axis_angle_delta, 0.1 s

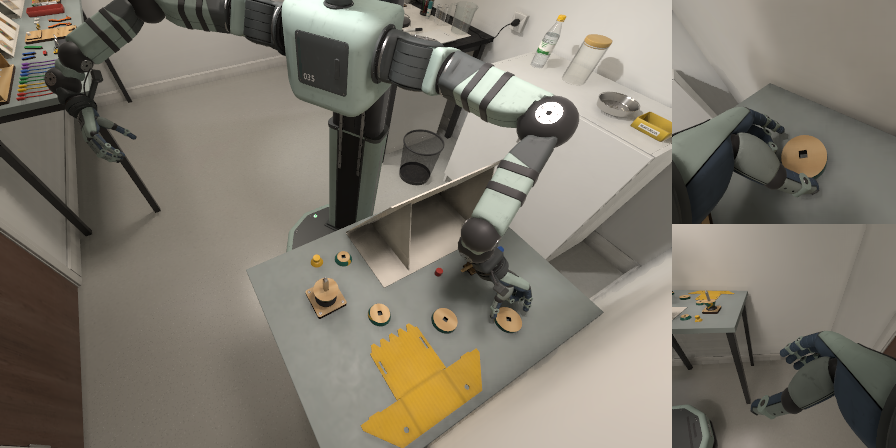R 475 -394 182, -37 60 -71, 86 51 -1, 63, tips 13 1 105, 17 77 106, 3 77 105, -11 77 103. L 319 624 30, 38 33 -86, 67 -74 1, 48, tips 13 2 105, 12 -81 105, 5 -37 62, -9 -34 56. Base. Camera 767 410 701, -54 -30 -79, -51 86 2

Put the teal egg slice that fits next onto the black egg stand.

right position: 0.1 0.0 -0.1; rotation: 0.63 0.70 0.33 0.1; gripper: 6.4; thumb: 0.0 0.0 0.0; index: 0.0 0.0 0.0; middle: 0.0 0.1 0.0; ring: 0.0 0.0 0.0
left position: 0.6 0.4 -1.4; rotation: -0.14 0.68 -0.72 0.1; gripper: 4.8; thumb: 0.0 0.0 0.0; index: 0.0 0.0 0.0; middle: 0.0 0.0 0.0; ring: 0.0 0.0 0.0
base: 0.0 0.0 0.0
